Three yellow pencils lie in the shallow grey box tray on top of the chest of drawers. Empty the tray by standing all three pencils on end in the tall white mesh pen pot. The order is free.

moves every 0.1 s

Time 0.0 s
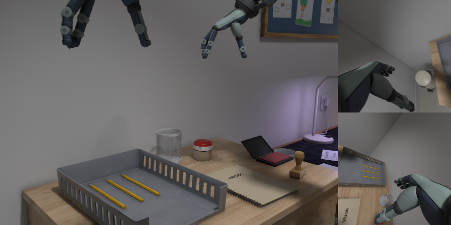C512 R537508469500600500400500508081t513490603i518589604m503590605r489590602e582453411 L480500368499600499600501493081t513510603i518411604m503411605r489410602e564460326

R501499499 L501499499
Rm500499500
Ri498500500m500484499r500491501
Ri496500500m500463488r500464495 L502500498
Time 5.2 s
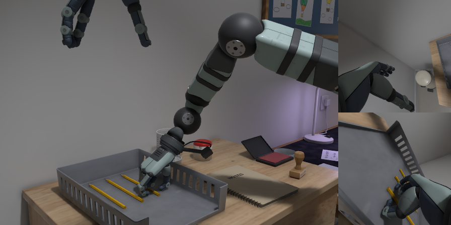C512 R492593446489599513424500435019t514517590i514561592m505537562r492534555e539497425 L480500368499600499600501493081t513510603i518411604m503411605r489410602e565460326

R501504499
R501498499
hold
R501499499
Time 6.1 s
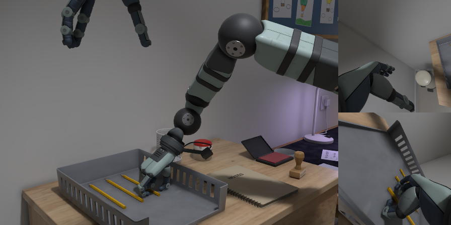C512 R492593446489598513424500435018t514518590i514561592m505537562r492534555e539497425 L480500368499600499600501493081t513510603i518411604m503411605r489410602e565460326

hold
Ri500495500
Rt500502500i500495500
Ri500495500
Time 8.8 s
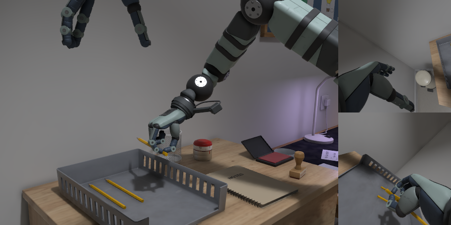C512 R498564443489596474412479458000t514530590i517544592m505538554r492535548e554478438 L480500368499600499600500493081t513510603i518411604m503411605r489410602e565460326

R507465513483508499500t501504498i500495497r500501499e527490531
R504466518483509499500e530495534
R502467522483509499500e530500535
R501468526484508499500e526506532
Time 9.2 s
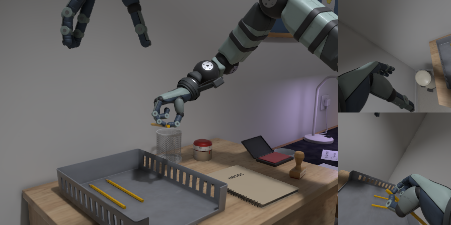C512 R499551448486588455407472475000t515530590i516544592m505538554r492536548e567475452 L480500368499600499600501493081t513510603i518411604m503411605r489410602e565460326

R500469528484508499500
R499472530483509499500
R499473531483509499500
R499476531484509499500
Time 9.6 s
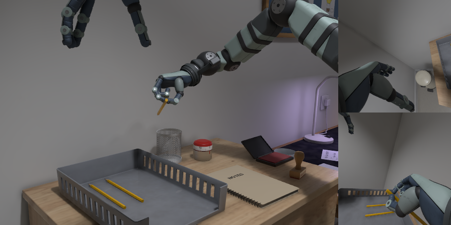C512 R498539461480575436405470494000t515530590i516544592m505538554r492536547e577480464 L480500369499600499600501493081t513510603i518411604m503411605r489410602e565460326

R500478531484509499500
R501482530483509499500
R503484529483509499500
R504488527483509499500
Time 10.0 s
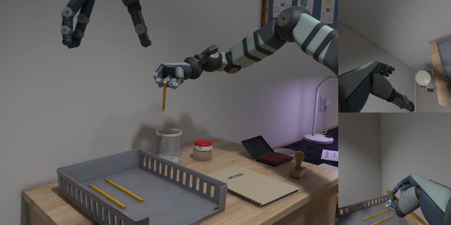C512 R498529476471555422405473517000t515530590i516544592m505538554r492536547e584489474 L480500369499600499600501493081t513510603i518411604m503411605r489410602e565460326

R506491525483509499500
R507495524483509499500
R508498521484508499500
R507501518486508499500
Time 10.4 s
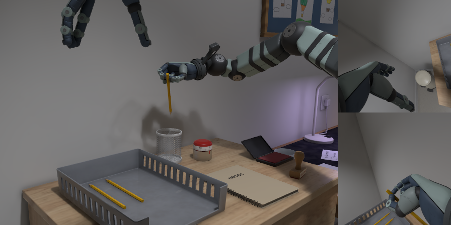C512 R500526485462537415408480533000t515530590i516544592m505538554r492536547e590498479 L480500369499600499600501493081t513510603i518411604m503411605r489410602e565460326

R506502515487507499500
R505503511490505500500
R504504507494503500500
R502502503497502500500
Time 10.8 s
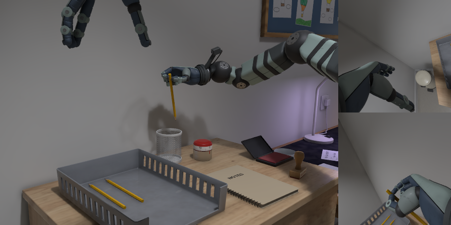C512 R502528492454522414411488544000t515530590i516544592m505538554r492536547e593503482 L480500368499600499600501493081t513510603i518411604m503411605r489410602e565460326

hold
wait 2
R502499498
hold
R502499497
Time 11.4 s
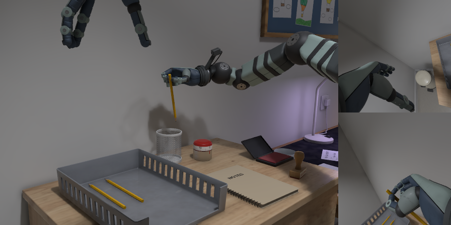C512 R501528493453521414412488545000t515530590i516544592m505538554r492536547e593503482 L480500368499600499600501493081t513510603i518411604m503411605r489410602e564460326

hold
hold
hold
R498497496498500500500
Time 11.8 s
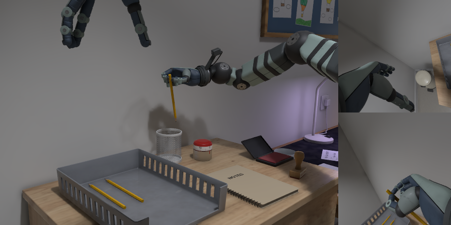C512 R502528492453521414412488545000t515530590i516544592m505538554r492536547e593503482 L480500368499600499600501493081t513510603i518411604m503411605r489410602e565460326

R493497494495500501500
R489502493492501501500
R488509496491501502500
R494518502493500501500
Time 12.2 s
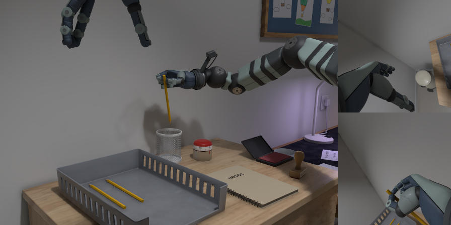C512 R497529490453512413412491547000t515530590i516544592m505538554r492536547e591508483 L480500368499600499600501493081t513510603i518411604m503411605r489410602e564460326

R502526508496500501500
R506527509498501501500
R506525507
R505522504500500500500
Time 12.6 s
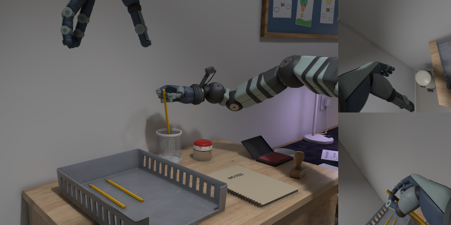C512 R497540495452508413412492547000t515530590i516544592m505538554r492536547e590521484 L480500369499600499600501492081t513510603i518411604m503411605r489410602e565460326

R504522504
R504522503e492531495
R504522504e494531495
R504520504e494531493
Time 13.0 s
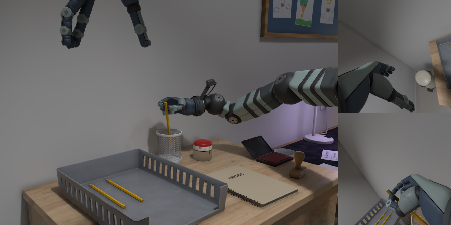C512 R499550498452508412412492547000t515530590i516544592m505538554r492536547e587533482 L480500368499600499600500493081t513510603i518411604m503411605r489410602e564460326

R504517503
R504512502
R503506500
hold
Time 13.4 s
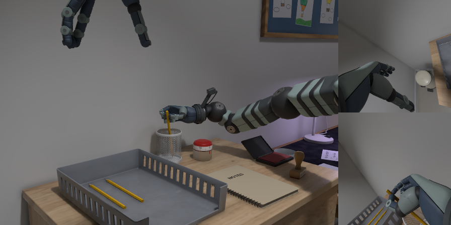C512 R500556500452508412412492547000t515530590i516544592m505538554r492536547e585541480 L480500369499600499600500493081t513510603i518411604m503411605r489410602e564460326

hold
hold
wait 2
R501497497
hold
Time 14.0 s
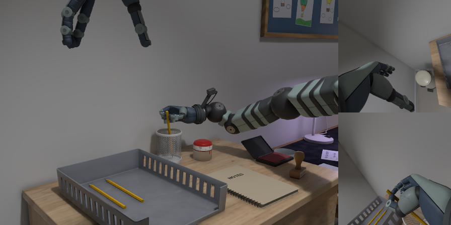C512 R500556500452508412412492547000t515530590i516544592m505538554r492536547e585541480 L480500369499600499600501493081t513510603i518411604m503411605r489410602e564460326

R501498497
R501498497
Rt499504498i501495496
Rt500503499i501496497
Rt500501499i500499499
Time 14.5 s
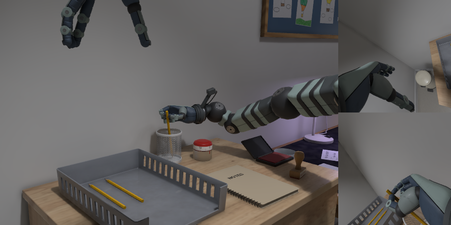C512 R499556500452508412412492547000t515529590i516544592m505538554r492536547e585541480 L480500368499600499600501493081t513510603i518411604m503411605r489410602e564460326

R502498498t500499500i500500501
Ri500501500
Rt500499500i500501500
Rt500499500i500502500
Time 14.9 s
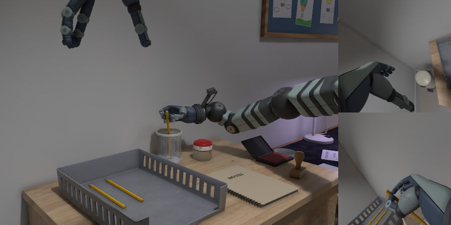C512 R500556500452508412412492547000t515528590i516545592m505538554r492536547e585541480 L480500368499600499600501493081t513510603i518411604m503411605r489410602e564460326

Rt500497500i499505500m500500502r500499502
Rt500493501i499509499m500499504r500499504
Rt499491500i498511499m500500505r500498505
Rt499492500i499510500m500500503r500499505
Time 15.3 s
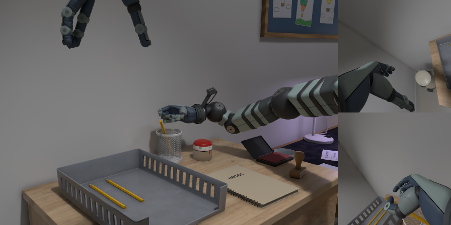C512 R500556500452508412412492547010t515522591i515553591m505537557r492534551e585541480 L480500368499600499600501493081t513510603i518411604m503411605r489410602e564460326

Rt499496500m500500504r500499504
Rt500499500m500499504
Rt500501500
R502498499
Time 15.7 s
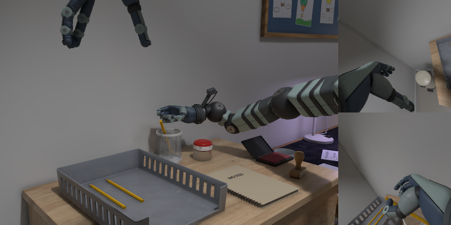C512 R500556500452508412412492547017t514519591i514559592m505537561r492533555e585541480 L480500368499600499600501493081t513510603i518411604m503411605r489410602e564460326

R503498500
R506496500504499500500
R509494498508497501500
R510493493509496501500e497499499
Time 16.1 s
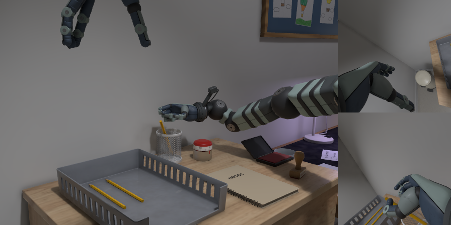C512 R501555501454512412411489545016t514519591i514560592m505536562r492533555e586541480 L480500369499600499600500493081t513510603i518411604m503411605r489410602e564460326

R509494488509496501500e494499498
R507493485509495501500e493496499
R507493483508495501500e495490501
R504492482507495501500e499480504
